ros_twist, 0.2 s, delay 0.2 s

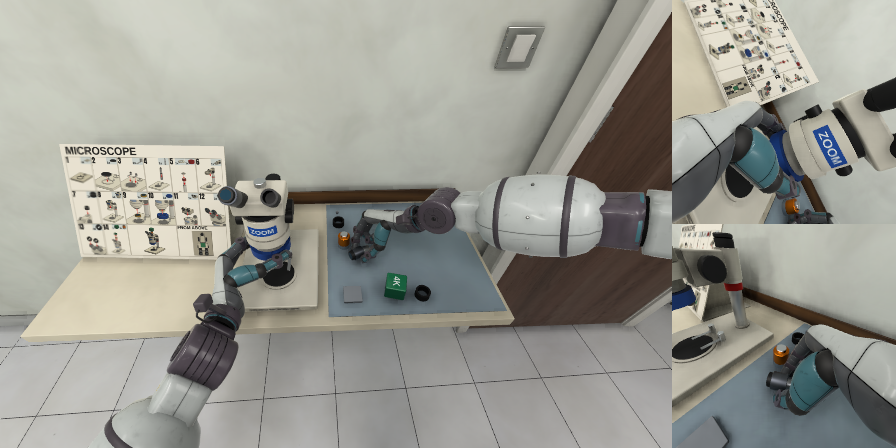R 755 -99 764, -18 43 -88, 92 39 0, 14, tips 21 34 153, 23 82 155, 9 55 92. L 679 123 868, 69 -72 -2, -71 -68 17, 86, tips 20 -12 156, 34 -114 157, 9 -121 155. Base. Head -3 43. Camera 233 -4 1351, 73 -4 -68, -5 -100 0

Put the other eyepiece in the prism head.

right_twist: {linear: {x: 0.005, y: -0.013, z: 0.061}, angular: {x: 0.00, y: 0.00, z: 0.00}}
right_gripper: {position: 0.000}
right_thumb: {thumb_x: -0.001, thumb_y: -0.045, thumb_z: 0.013}
right_index: {index_x: -0.008, index_y: 0.041, index_z: 0.014}
right_middle: {middle_x: 0.000, middle_y: 0.002, middle_z: -0.017}
left_twist: {linear: {x: 0.000, y: 0.000, z: 0.000}, angular: {x: 0.00, y: 0.00, z: 0.00}}
left_gripper: {position: 0.070}
left_thumb: {thumb_x: 0.000, thumb_y: 0.000, thumb_z: 0.000}
left_index: {index_x: 0.000, index_y: 0.000, index_z: 0.000}
left_middle: {middle_x: 0.000, middle_y: 0.000, middle_z: 0.000}
cmd_vel: {linear: {x: 0.000, y: 0.000}, angular: {z: 0.00}}
head: {pan: 0.00, tilt: 0.00}
